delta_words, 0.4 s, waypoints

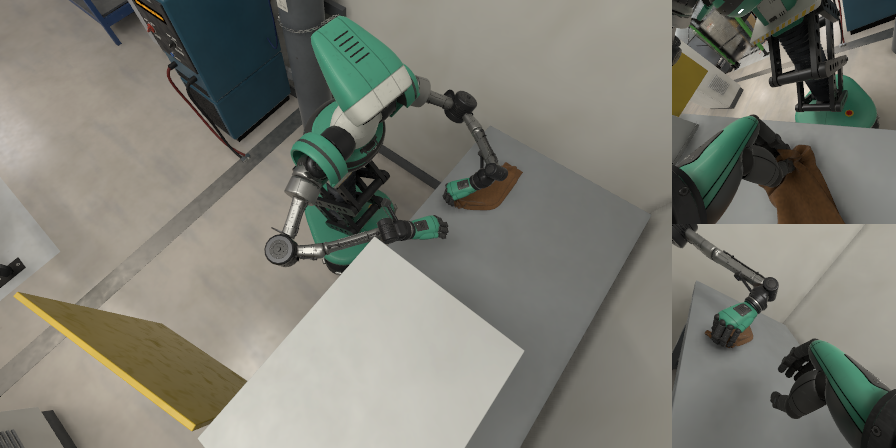R 279 1048 431, 41 91 10, 88 -42 21, 31, tips 15 24 124, 21 70 125, 4 70 125, -13 70 122, -28 72 109. L 404 1175 625, 3 100 0, 100 -3 2, 0, tips 15 -36 124, 21 -51 126, 3 -49 125, -13 -48 122, -27 -48 109. Base. Camera 1993, -5 91 40, 100 5 0

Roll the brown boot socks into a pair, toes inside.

R right 0 cw 1 close 1t500500500i500500500m500500500r500500500l500500500 L left 34 up 10 near 45 ccw 9 tipright 3 open 1t507456474i496528485m502514492r500499500l500499500 B500500500
